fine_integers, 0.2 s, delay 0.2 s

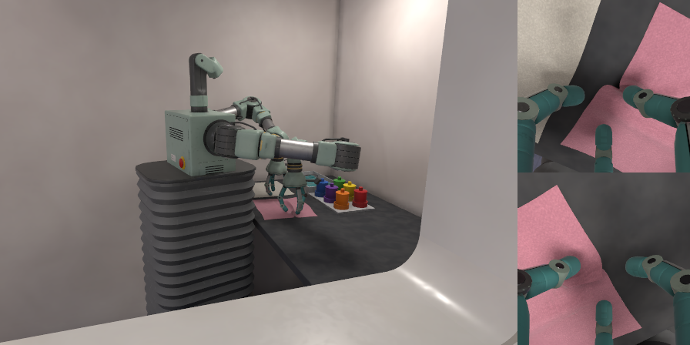R 340 -183 917, -2 -8 -100, -97 -23 4, 51, tips 0 -34 147, 28 16 147, -30 17 146. L 398 43 922, 2 11 -99, 68 -73 -6, 43, tips 0 30 147, 26 -15 146, -26 -15 147. Base. Camera -479 -1257 1396, 50 83 -24, 86 -52 1
33970,-18349,91727,24009,-19024,532,5104,0,-3393,14681,2785,1643,14694,-2951,1747,14633,39798,4312,92234,-28375,-11187,-926,4326,0,2956,14677,2559,-1487,14615,-2577,-1482,14653,0,0,0

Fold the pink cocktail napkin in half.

33623,-18424,91689,23892,-19445,433,4340,0,-2787,14529,2147,1257,14448,-2254,1316,14452,39897,4331,92063,-28748,-10900,-687,4320,0,2959,14737,2520,-1473,14696,-2594,-1478,14647,0,-4,-2
